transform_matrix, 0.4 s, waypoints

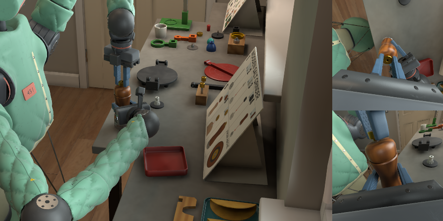R 460 16 84, -57 80 -19, 81 58 0, 48. L 460 17 173, 0 -1 -100, 94 -35 0, 22. Camera 902 -1561 1020, -16 85 -50, 98 19 2
right matrix: -0.109 0.815 -0.569 0.460 0.161 0.580 0.799 0.016 0.981 -0.004 -0.194 0.084; gripper: 0.048
left matrix: 0.347 0.938 -0.003 0.460 0.938 -0.347 -0.007 0.017 -0.008 -0.001 -1.000 0.173; gripper: 0.022

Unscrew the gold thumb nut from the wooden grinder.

right matrix: -0.114 0.815 -0.568 0.459 0.160 0.580 0.799 0.016 0.980 0.000 -0.197 0.083; gripper: 0.038
left matrix: 0.503 0.864 0.001 0.460 0.864 -0.503 -0.003 0.017 -0.002 0.002 -1.000 0.174; gripper: 0.033
